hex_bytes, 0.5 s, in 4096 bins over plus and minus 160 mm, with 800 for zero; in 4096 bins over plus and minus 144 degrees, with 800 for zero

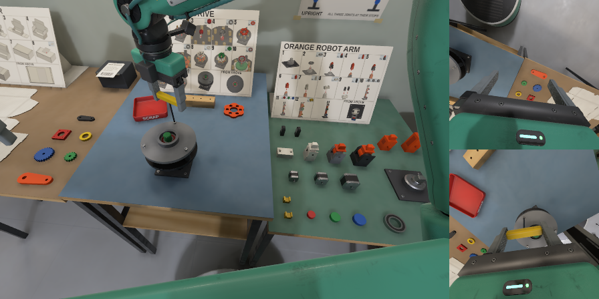R -139 306 416, 0 100 2, 85 1 -53, 71. L -443 256 232, 0 100 0, -99 0 -14, 110. Base. Camera 492, 0 77 64, 100 0 0

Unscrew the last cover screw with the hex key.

8147EE7FE8017F649371C800800800800800800000800800800
